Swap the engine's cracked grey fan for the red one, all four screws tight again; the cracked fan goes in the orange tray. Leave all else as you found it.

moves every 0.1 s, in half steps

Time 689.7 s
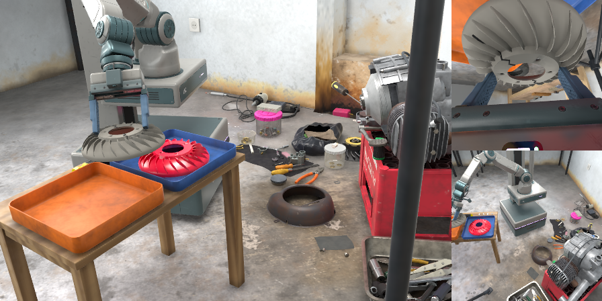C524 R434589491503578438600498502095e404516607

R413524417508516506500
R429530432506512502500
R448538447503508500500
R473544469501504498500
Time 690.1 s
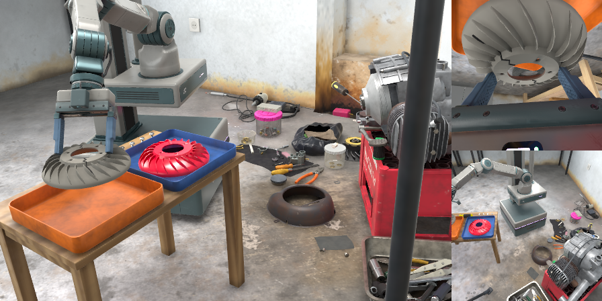C524 R418595477495582442600500492095e406533597

R488544486
R502530497
hold
hold
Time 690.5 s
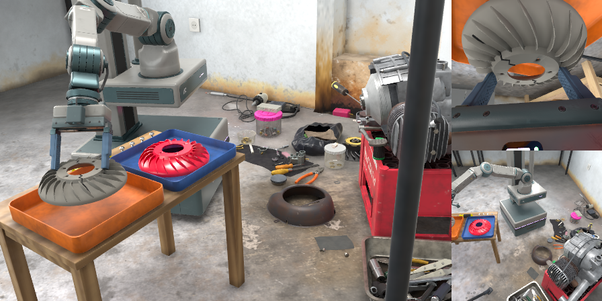C524 R417602475495582443600500492095e406538595

hold
hold
hold
R504514508
R505530516
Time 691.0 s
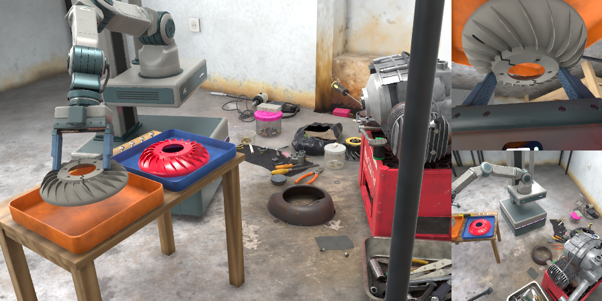C524 R418604476496582443600500492095e406538595

R506546515
R502548507
R502546501502500501500
R500534500
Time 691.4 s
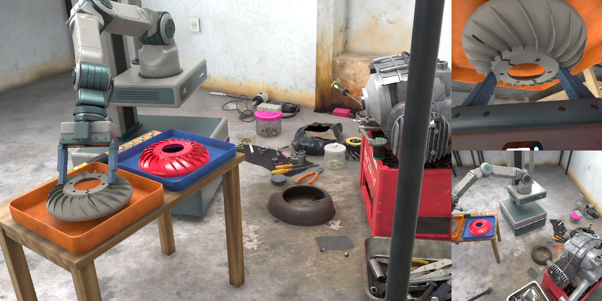C524 R418613477495582443600500492095e405540595

R500518500
hold
R500498500
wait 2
R502500501
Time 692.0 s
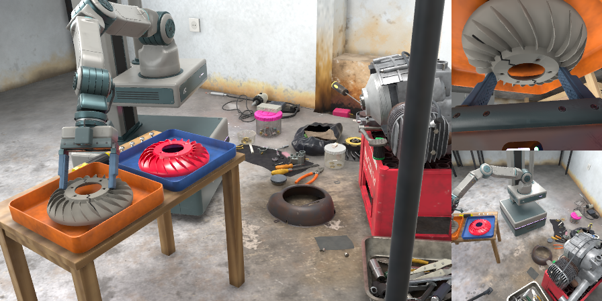C524 R418615477495582443600500492095e406541594

R502502501
R500506500
R500508500
R500508500
